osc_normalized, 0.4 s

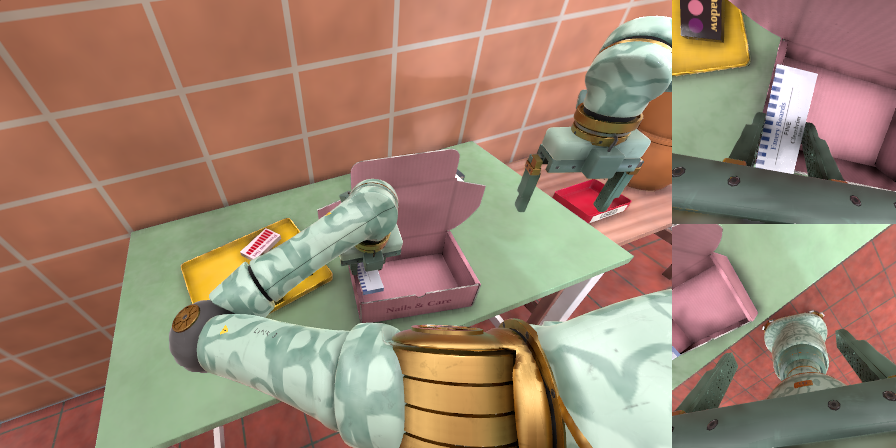R 412 4 1065, 0 0 -100, 0 -100 0, 110. L 415 316 897, 25 5 -97, 25 -97 1, 41. Base. Camera -11 308 1420, 72 10 -68, 7 -99 -7

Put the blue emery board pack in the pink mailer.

[0.000, 0.000, 0.000, 0.000, 0.000, 0.000, -1.00, 0.102, -0.214, -0.365, -0.002, -0.011, -0.050, 0.31, 0.000, 0.000, 0.000]
